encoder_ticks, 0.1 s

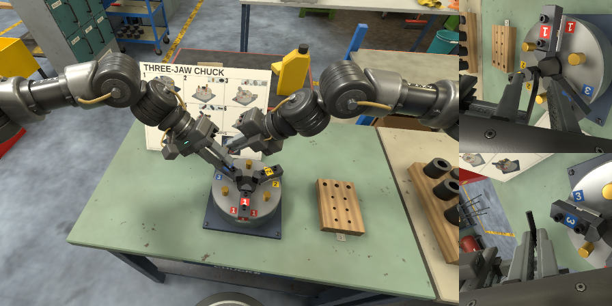R joints 82 32 -87 116 -47 -12 3, 505 -12 202, 21 67 -71, -20 -68 -71, 6. L joints 82 30 -86 107 -52 16 153, 455 14 196, -21 -68 -71, 21 67 -71, 30. Torso joints 838. Base. Camera 126 -1 648, 62 0 -78, -1 -100 0
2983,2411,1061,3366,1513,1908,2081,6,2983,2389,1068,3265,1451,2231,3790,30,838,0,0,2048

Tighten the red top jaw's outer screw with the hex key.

2983,2411,1062,3366,1513,1908,2081,0,2977,2383,1066,3265,1454,2221,3790,30,838,0,0,2048
